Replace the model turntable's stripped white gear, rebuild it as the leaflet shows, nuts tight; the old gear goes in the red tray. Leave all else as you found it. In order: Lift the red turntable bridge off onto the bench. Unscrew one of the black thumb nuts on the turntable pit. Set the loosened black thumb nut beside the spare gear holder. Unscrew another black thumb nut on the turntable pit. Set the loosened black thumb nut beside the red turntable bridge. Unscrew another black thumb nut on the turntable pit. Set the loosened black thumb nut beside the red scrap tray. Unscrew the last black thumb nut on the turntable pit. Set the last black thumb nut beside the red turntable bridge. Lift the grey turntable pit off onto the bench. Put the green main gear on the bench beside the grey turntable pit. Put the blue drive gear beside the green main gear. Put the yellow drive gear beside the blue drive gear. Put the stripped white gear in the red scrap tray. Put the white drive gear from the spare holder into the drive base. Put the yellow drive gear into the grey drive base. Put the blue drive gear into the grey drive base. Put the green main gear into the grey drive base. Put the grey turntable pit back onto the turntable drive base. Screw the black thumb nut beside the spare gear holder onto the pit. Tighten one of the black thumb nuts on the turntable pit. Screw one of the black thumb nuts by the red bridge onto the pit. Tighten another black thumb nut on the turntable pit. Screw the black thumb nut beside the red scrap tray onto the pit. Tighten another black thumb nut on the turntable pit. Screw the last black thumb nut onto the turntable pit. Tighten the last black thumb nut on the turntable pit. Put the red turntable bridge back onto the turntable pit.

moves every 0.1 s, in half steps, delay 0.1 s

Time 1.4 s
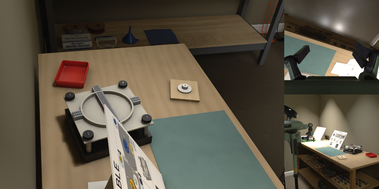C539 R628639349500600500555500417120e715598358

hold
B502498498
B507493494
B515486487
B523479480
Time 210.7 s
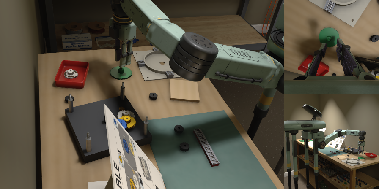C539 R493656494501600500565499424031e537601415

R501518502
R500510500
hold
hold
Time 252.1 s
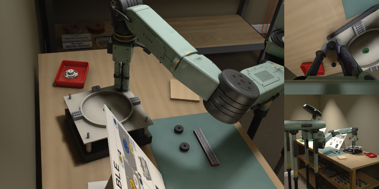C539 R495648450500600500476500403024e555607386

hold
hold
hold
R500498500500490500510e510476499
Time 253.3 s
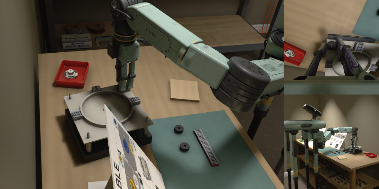C539 R495647449500600500558500419033e559599386

R502500499500386500500e504490501
R502500499500386500500e499504498
R502500499500388500500
R501500502500386500500e499506498
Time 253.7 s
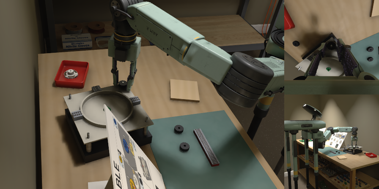C539 R495647449500600500599500485033e560596387

R502498499500386500500
R500502500500386500500e499508496
R500500500500386500500e499502498
R501500502500386500500e500500500
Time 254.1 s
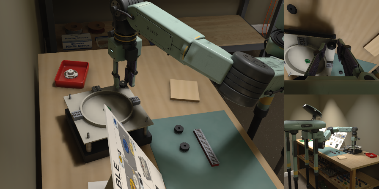C539 R496647449500600500579500562033e560595387

R500500500500388500500e500502500
R501500502500388500500
R501500502500386500500e497506499
R501498502500386500500e500500500
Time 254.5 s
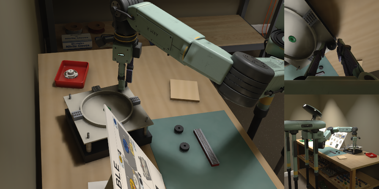C539 R496647449500600500511500599033e560595387

R500500500500388500500e497506499
R500500500500386500500e498500501
R501500502500386500500e499498503
R498500501500386500500e498502501
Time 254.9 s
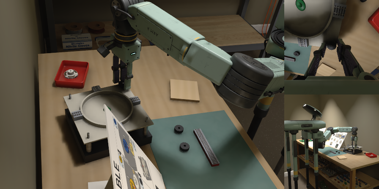C539 R496647450500600500436500577033e560596386

R498500501500386500500
R498500501500386500500e496504501
R500500500500392500467e498502501
R500502500500420500500
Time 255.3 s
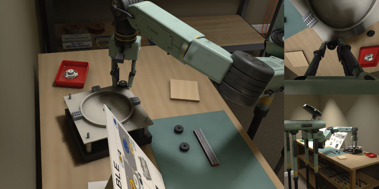C539 R495647450500600500400500508033e560595387

R500500500500462500500
R500500500500526500500
R500498500500580500500
R500498500500608500500
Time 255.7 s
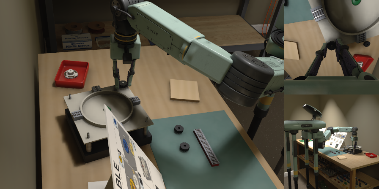C539 R495648450500600500400500498024e560595387

R500498500500612500500e485538494
R500498500500612500500
R500498500500612500500
R502498499500616500500
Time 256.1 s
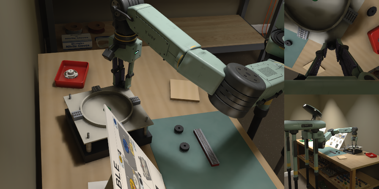C539 R496648450500600500428500570024e557602386

R502498499500614500500e500502500
R500498500500616500500
R500498500500612500500e503492501
R500498500500614500500e504494499
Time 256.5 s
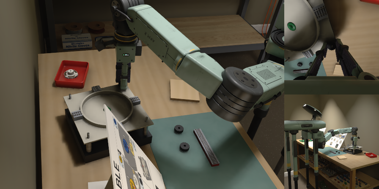C539 R496648449500600500501500600024e557605385

R500498500500612500500
R500498500500614500500e500500500
R500498500500614500500e504494499
R500498500500614500500
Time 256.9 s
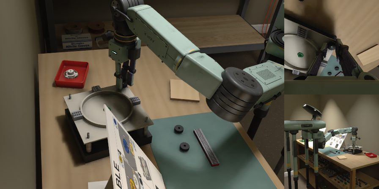C539 R495648449500600500572500569024e557605385

R500498500500614500500e498502501
R500498500500612500500e501494502
R500498500500616500500
R500498500500614500500e501496502
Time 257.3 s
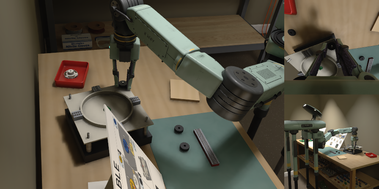C539 R495648449500600500600500497024e557605385

R500498500500616500500
R499498498500616500500e494508502
R499498498500610500500e501492502
R499498498500574500500
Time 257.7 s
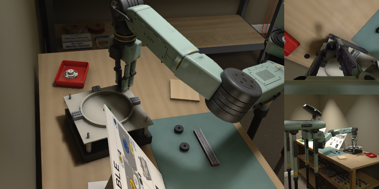C539 R495648450500600501568500427024e556606385

R497498497498532501500e504488501
R497498499498508501500
hold
hold
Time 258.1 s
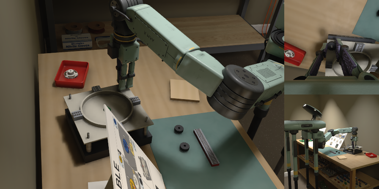C539 R495648450501600500550500414024e557604386

R499498498500502500514
hold
hold
hold
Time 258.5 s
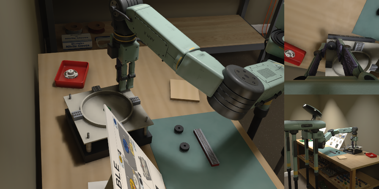C539 R495647449501600501550500413036e557604386

R500496500498498501500
R508474493498492501500
R520452483500480500500
R540458462500458500500
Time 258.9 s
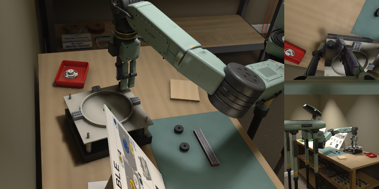C539 R496644449500600500553500415038e557602386

R559478443500438500500
R568496431500426500500
R574498430500422500500
R571502433500424500500e600476459
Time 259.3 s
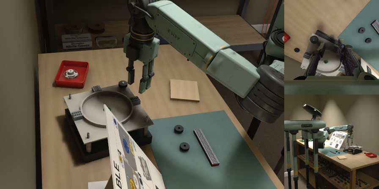C539 R508640437499600500584500446038e571598378

R569506433501424497500
R567512434501426497500
R567520436499424498500
R564532439499424498500e590512473
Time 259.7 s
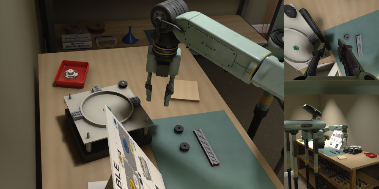C539 R523641423500600500600500497038e591594370

R561540442499426498500e583532471
R559548443500426500500e585530478
R558554445500424500500
R551554452499426498500
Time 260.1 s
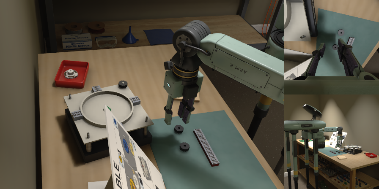C539 R535650411499600500587501549038e610598365

R538550462499436498500
R522538478500452500500
R510526491500466500500
R501514497500484500500
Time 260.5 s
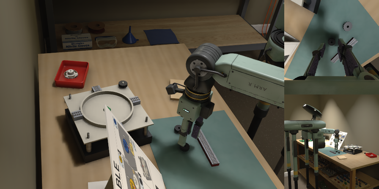C539 R542660405500600500560500580038e623599365

R498508501
hold
R500502500
hold
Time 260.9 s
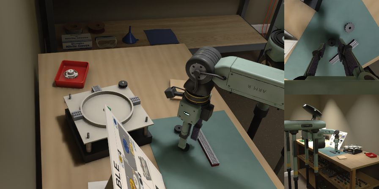C539 R542661405500600500557500582038e623599365

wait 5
R501502502
hold
hold
hold
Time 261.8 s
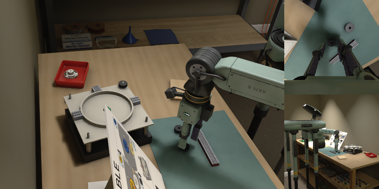C539 R542661405500600500557500582038e623599365

R498516501
R499532503
R501536502
R502526499
R500514500
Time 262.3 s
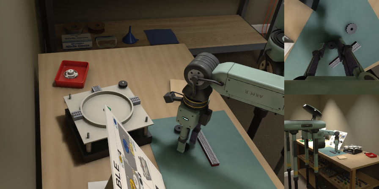C539 R542666405500600500557500582038e622601364

hold
hold
R500500500500500500462
hold
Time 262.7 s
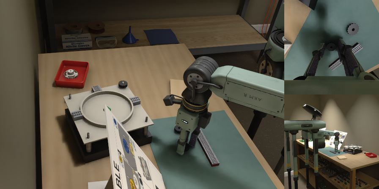C539 R542668405500600500557500582038e622601364

hold
hold
hold
hold
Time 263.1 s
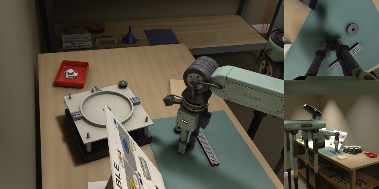C539 R542668405500600500557500582025e622601364

hold
hold
R500498500
R500488500
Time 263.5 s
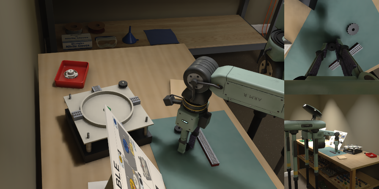C539 R542668405500600500557500582024e622601364

R500478500
R500474500
R500476500
R500484500
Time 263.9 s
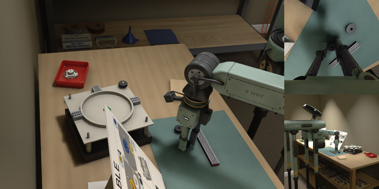C539 R542665405500600500557500582024e623600364

hold
hold
hold
R487470498500484500500e490490503
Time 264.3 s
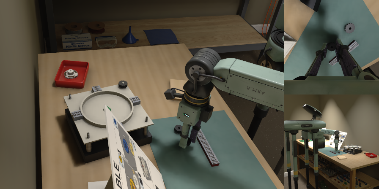C539 R542663405500600500557500582024e623599365

R473436494500468500500e475492502
R455412492500452500500e459480505
R444410491500442500500e443482506
R427418488500436500500e431468514
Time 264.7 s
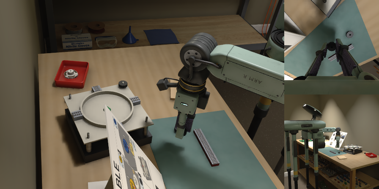C539 R536649404500600500535500594024e619597365

R411434485500434500500e419476516
R400450482500434500500e407486518
R393464482498436501500e405486525
R389474482498436501500
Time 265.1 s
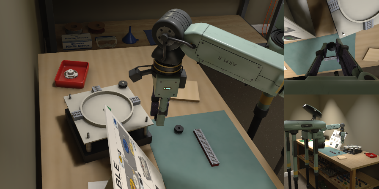C539 R517637401500600501489499599024e603593368

R389478482498440501500
R386478480499440503500e405496537
R384480479497438503500e397512540
R386482480497438503500e396512549
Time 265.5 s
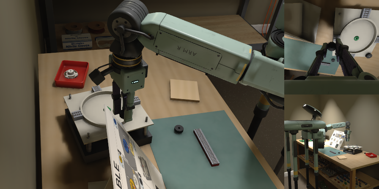C539 R495631397501600501449500586024e583589375

R395488482498440501500e408504560
R424504487498446501500e437504546
R455520492497454503500e467508521
R481522494497472503500
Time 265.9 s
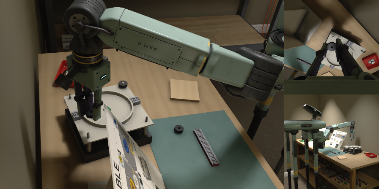C539 R476630394501600501419501559024e564591386

hold
R500502500500498500500
hold
R500500500
hold
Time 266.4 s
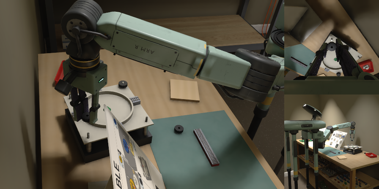C539 R475632393500600500414500552024e562592386

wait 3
R500522500
R500542500
R500552500
R500542500
